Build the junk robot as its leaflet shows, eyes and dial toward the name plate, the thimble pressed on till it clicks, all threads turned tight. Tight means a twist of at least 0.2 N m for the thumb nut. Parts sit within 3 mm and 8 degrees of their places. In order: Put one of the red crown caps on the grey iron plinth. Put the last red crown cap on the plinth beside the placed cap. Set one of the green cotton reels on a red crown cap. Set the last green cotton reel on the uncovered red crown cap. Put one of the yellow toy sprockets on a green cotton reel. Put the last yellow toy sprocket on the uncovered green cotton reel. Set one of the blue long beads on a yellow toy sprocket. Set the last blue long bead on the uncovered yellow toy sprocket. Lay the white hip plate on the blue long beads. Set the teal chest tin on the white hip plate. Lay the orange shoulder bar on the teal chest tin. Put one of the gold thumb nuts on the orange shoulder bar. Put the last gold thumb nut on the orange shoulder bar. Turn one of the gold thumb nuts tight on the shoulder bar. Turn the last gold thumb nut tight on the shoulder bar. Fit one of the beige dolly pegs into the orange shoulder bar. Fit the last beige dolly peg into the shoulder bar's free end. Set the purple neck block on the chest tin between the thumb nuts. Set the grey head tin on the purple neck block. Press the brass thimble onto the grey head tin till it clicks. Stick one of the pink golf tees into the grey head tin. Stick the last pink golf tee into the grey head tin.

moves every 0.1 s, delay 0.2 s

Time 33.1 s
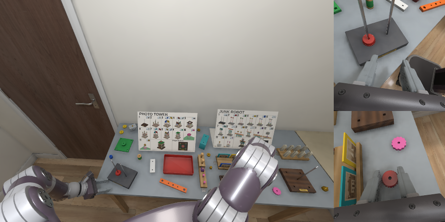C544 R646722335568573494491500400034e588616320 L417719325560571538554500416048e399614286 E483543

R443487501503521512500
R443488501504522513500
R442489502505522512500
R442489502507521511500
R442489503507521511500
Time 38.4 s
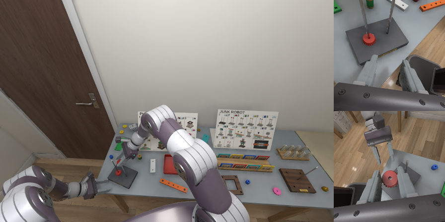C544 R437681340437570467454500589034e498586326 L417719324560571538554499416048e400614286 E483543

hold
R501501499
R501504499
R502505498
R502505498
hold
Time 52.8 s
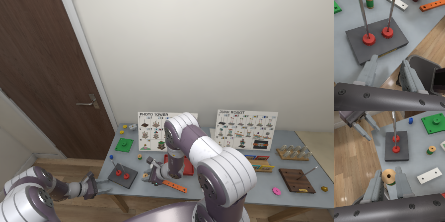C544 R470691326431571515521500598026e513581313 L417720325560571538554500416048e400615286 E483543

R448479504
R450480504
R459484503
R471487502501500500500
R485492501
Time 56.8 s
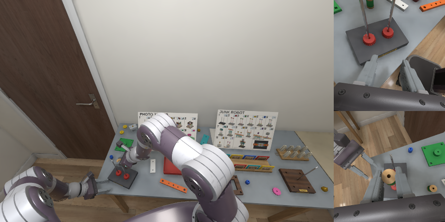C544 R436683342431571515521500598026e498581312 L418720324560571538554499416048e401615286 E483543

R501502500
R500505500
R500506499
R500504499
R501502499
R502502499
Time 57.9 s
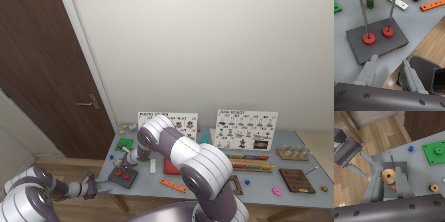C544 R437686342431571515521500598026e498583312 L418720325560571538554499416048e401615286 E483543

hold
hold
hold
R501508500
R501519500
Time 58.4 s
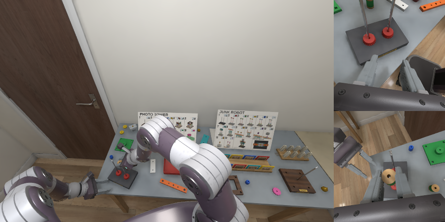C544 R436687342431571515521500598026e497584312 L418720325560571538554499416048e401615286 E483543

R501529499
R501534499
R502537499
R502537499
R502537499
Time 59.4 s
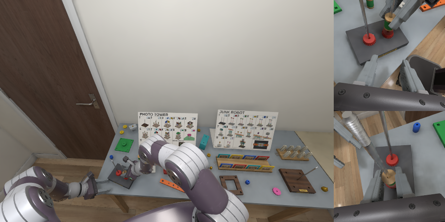C544 R436720342431571515521500598026e493613317 L418720324560571538554500416048e401615286 E483543

hold
R502500499
hold
hold
R501500499500500500514
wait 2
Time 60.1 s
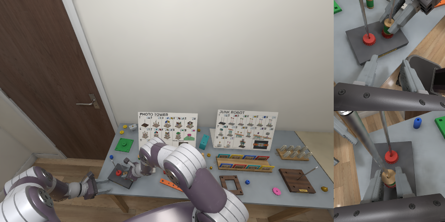C544 R436723342431571515521500598026e493618317 L418720325560571538554499416048e401615286 E483543

hold
hold
hold
R501493500 L491498495500499500500
R502486500 L479498490500497500500
R501476499 L466497484501495501500
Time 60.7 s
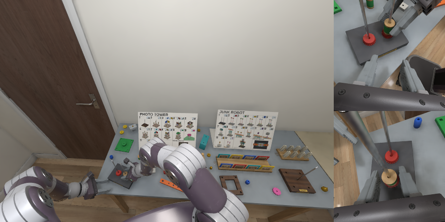C544 R436723342431571515521500598040e492618317 L417720324560571538554499416048e401615286 E483543

R503470498 L458496481501494501500
R515471498 L454496479500493500500
R529477499 L455496479499493500500
R541488498 L463497483499495500500e479502484
R548499497 L475497488500496501500
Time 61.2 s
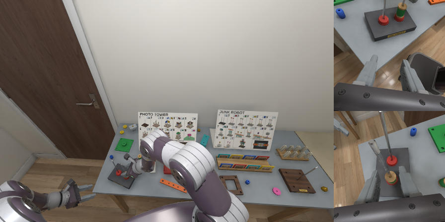C544 R441710342431571516522499598040e495606317 L396719315555570545563500422048e391615276 E483543

R550505497 L487498494
R550508497499500500500 Le492499500
R550508497
R550508497
R549508497
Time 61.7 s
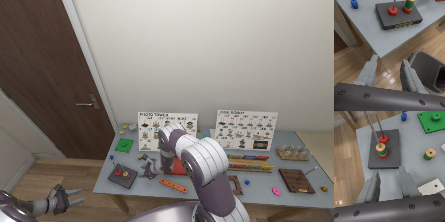C544 R466712341431571515522500598040e509603323 L386719310553571547567500425048e384616270 E483543

R547508496
R539506497
R529505498
R516503498
R505501499500500500500
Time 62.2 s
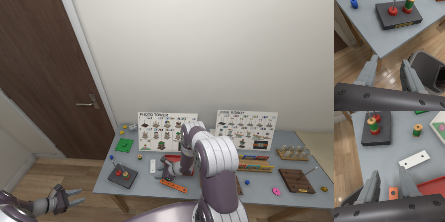C544 R489716340431571516522500598040e529606329 L386719310553571547567500425048e383616270 E483543

R501500499
hold
hold
hold
L502499499
R501500500 L503499499
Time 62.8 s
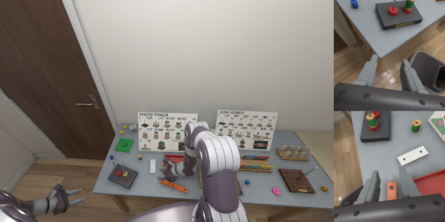C544 R492717340431571515522500598040e533607330 L386719310553571547567500425048e384616270 E483543

hold
R501499500
hold
hold
B503499497
B511495488
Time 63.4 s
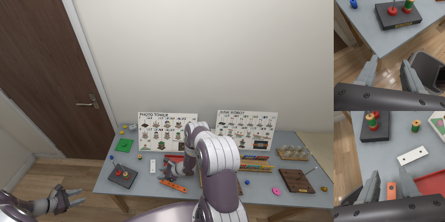C544 R492717340431571515522500598040e532607330 L386719310553571547567500425048e384616270 E483543

B523488474
B535482461
L503500505499500500500 B545477450
B551474444
B553472441
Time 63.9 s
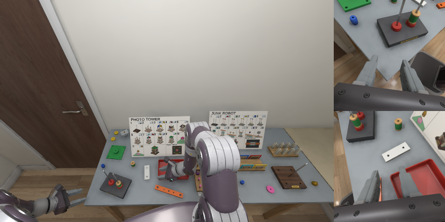C544 R492716342431571516522499598040e531607331 L387718312553571548567501425048e383616268 E483543

B551472442
L501498497 B546475447
B539480456
B529485467
B517492481
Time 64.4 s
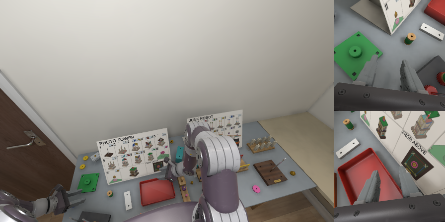C544 R492717339431571515522500598040e531607327 L386719309553571547567500425048e383616264 E483543

hold
hold
hold
hold
hold
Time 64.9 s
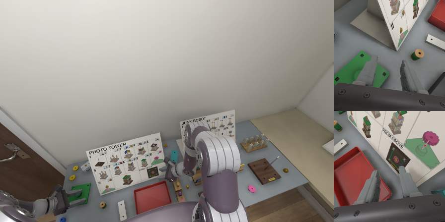C544 R492716340431571516522500598040e533607330 L387718310553571547567500425048e384616270 E483543

hold
hold
hold
R509494497 L510499493500504500500
R519490496 L522501488500508500500
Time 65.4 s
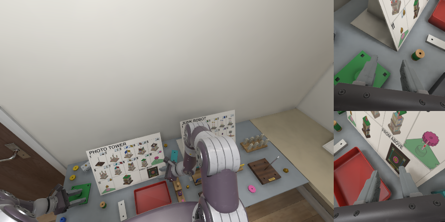C544 R492717340431571515522500598040e532607330 L386719310553571547567500425048e384616270 E483543

R530485494 L534502482500512500500
R538481492 L541502477500514500500
R541480491 L537501479500513500500
R541482491 L527501485500510500500
R542487491 L514501491
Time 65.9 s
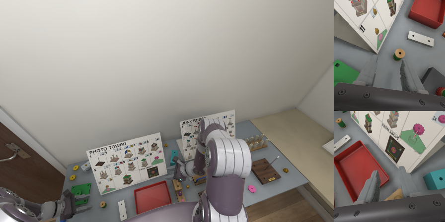C544 R506710338431571516522500598040e544601329 L401720302560571537552500414048e385614271 E483543

R543494491
R538509492 L501499499
R531523493 L501499500
R519527495500500500500
R509524498500500500500
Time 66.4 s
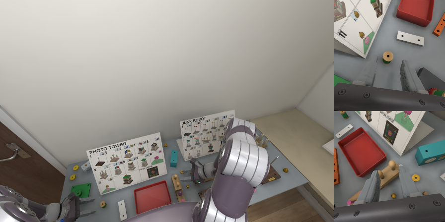C544 R527708334431571516522500598040e566597325 L406721299563571533546500411048e387614272 E483543

R502514499
hold
hold
hold
hold
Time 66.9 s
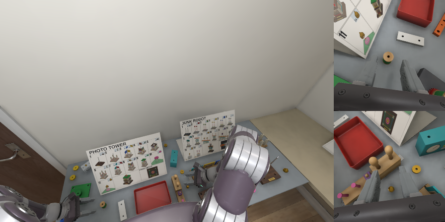C544 R531717333431571515522500598040e572607325 L406721299563571533546500411048e387614272 E483543

hold
hold
L500500499
hold
L500499499
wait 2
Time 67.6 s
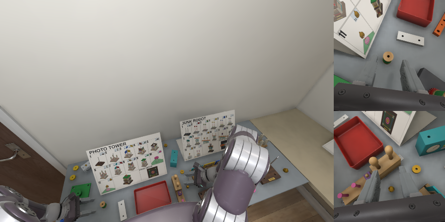C544 R531717333431571516522500598040e572607325 L406721299563571533546500411048e387614272 E483543

L505504502
L510510504
L514515506
L515518507
L513518506
L510517504
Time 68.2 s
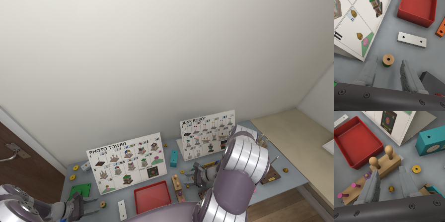C544 R531717333431571516522500598040e572607325 L410725302563571532546500411048e388618274 E483543

L505513501
L502508499
L500503499
L500501500
hold
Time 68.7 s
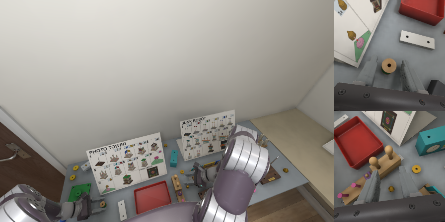C544 R531717333431571516522500598040e572607325 L414733304563571533546500411048e390625276 E483543

hold
L500499499500501500471
hold
L501499499
L501499499
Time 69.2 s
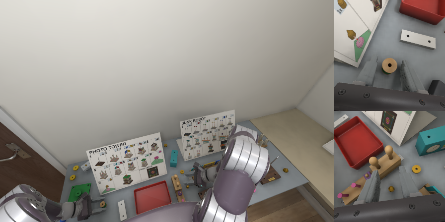C544 R531717333431571516522500598040e572607325 L414734304563571532546500411047e390626277 E483543

hold
L500499499501499500492
hold
L500499499500500500500
hold
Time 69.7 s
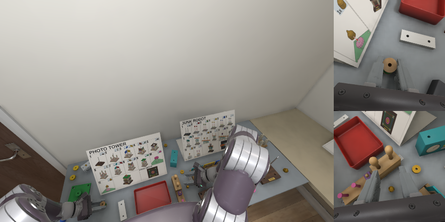C544 R531717333431571516522500598040e572607325 L414733304563571533546500411026e390626276 E483543

hold
R511498497500502500500 L501492500
R523496495500505500500 L501482500
R537495494500509501500 L500466499
R548494493500511500500 L500453498
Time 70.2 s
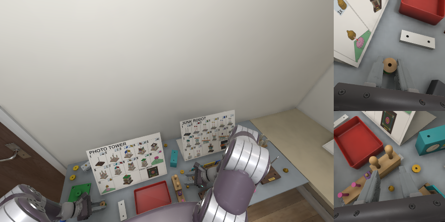C544 R533716332431571516523500597040e574607323 L414732304563571533546500411026e391624276 E483543

R552493492500512500500 L500446497
R553493492500512500500 L499446494500498499500
R552494492500512500500 L493448487500494499500
R552494493500512499500 L489452478500491499500
R553495492500512499500 L486457470500488499500
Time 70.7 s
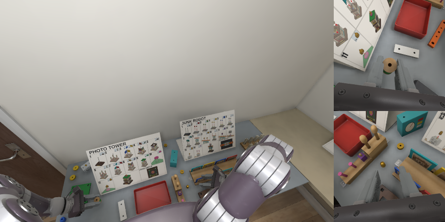C544 R557713329435570530542500591040e592604309 L413709303561571534548501412026e391601275 E483543

R554497492500512500500 L483461465500485499500
R553503492499512500500 L481466462500484499500
R550509492499512500500 L480470460500483499500
R536516495500509499500 L479472459500482499500
R520519498500505499500 L478474458500482499500
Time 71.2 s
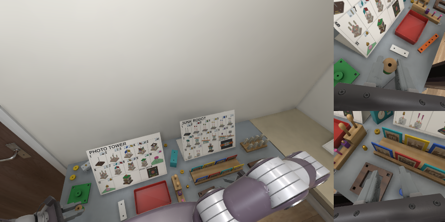C544 R586712325444570543561500579040e605604294 L405686287551571548568501426026e393579254 E483543

R508512500 L477480456499481499500
R502504500 L476487457499481499500
L482500467499486499500
L489511480500492500500
L494510491500496500500
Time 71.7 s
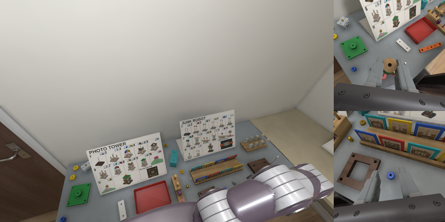C544 R596718323448570548568500574040e608612290 L394674263532570563589501454026e397569231 E483543

L497504498
hold
Le496497500
hold
hold
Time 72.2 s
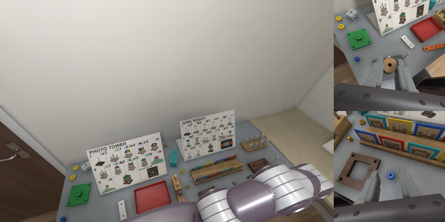C544 R596718324448571548568500574040e609612290 L391677258527570566592500461026e397572226 E483543

hold
hold
R499499501 L499500501
hold
R499500501
L499500500
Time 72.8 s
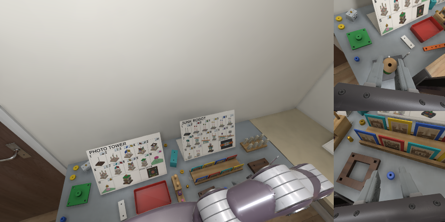C544 R596718324448571548568500573040e608612290 L391677258527570566592500461026e396572226 E483543

hold
hold
L519500497
L536500494
L528499495
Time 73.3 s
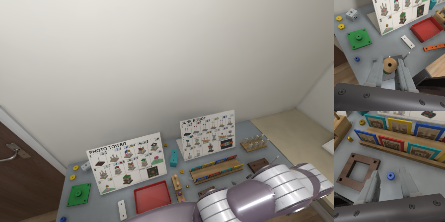C544 R596718324448571548568500574040e609612290 L392677258527570566592500461026e396572226 E483543

hold
hold
L498500501
hold
hold
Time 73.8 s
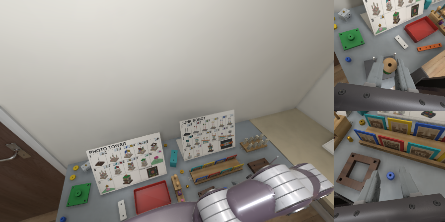C544 R596718324448571548568500574040e608612290 L401677256527570566592500461026e399570223 E483543

L497500505
L493501510
L489502515
L487503518
L488505517
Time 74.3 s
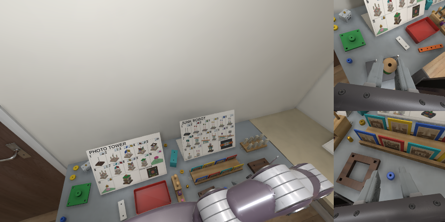C544 R596718324448571548568500574040e608612291 L399678259528571565592500461026e398570225 E483543

L491507513
L495507507
L497506502
hold
L500501500499500500500
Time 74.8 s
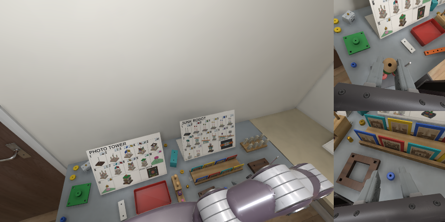C544 R596718324448571548568500574040e608612290 L394681266527570566592500461026e395574231 E483543

hold
hold
L500502501
L500504502
L500505501
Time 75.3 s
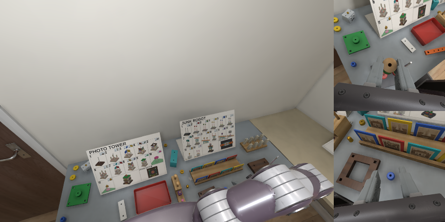C544 R596718324448571548568500574040e608612290 L394682266527571565592500461026e394574231 E483543

L500505500
hold
hold
hold
L500503501
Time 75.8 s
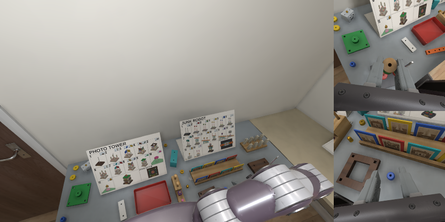C544 R596718324448571548568500574040e608612290 L394684266527571565592500461026e393576231 E483543

L500506502
L500507502
L500506501
L499504500
L499502498
L498501497
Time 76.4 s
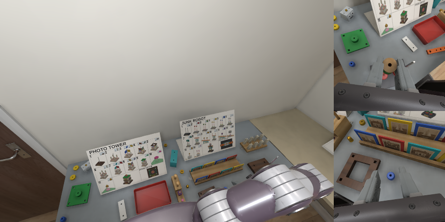C544 R596718324448571548568500574040e608612291 L394686267527571565592500461026e392578231 E483543

L498501498
L499502499
L499503501
hold
hold
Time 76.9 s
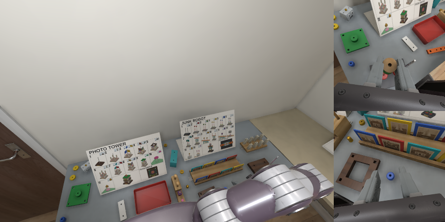C544 R596718324448571548568500574040e608612290 L394687266527571565592500461026e391580230 E483543

hold
L500509500
L500520500
L499530500
L499535500
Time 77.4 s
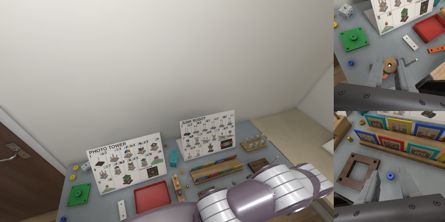C544 R596718324448571548568500574040e608612290 L394691266528571565592500461026e391581231 E483543

L500538500
L500538500
L500538500
L500537500
L500532500
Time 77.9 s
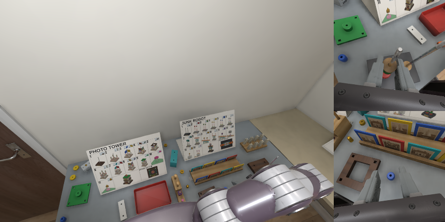C544 R596718324448571548568500574040e608612290 L394710266528570565592500461026e385600230 E483543

L500525500
L500515500
L499507500
hold
L500500500
